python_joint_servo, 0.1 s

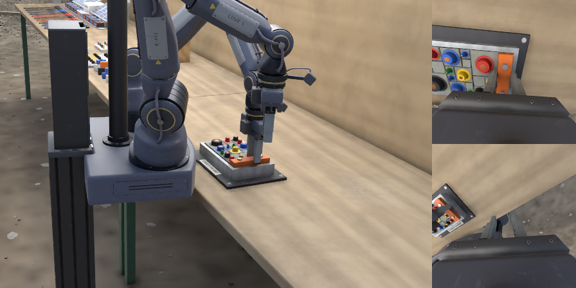R joints 18 -9 4 122 -21 63 13, 290 -323 1082, 0 0 -100, -30 -95 0, 33. L joints -30 53 13 105 -39 44 83, 358 -64 917, 0 0 -100, 17 -99 0, 29. Torso joints 576. Base. Camera -195 -1515 1534, 27 90 -35, 96 -27 5
right.servo_j([0.306, -0.157, 0.073, 2.135, -0.368, 1.104, 0.227])
right.gripper.move(0.033)
left.servo_j([-0.531, 0.922, 0.231, 1.826, -0.681, 0.769, 1.442])
left.gripper.move(0.029)
torso.move(0.576)
base.move(0.000, 0.000, 0.000)

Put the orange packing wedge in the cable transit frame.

left.servo_j([-0.532, 0.929, 0.228, 1.823, -0.683, 0.764, 1.444])
left.gripper.move(0.044)
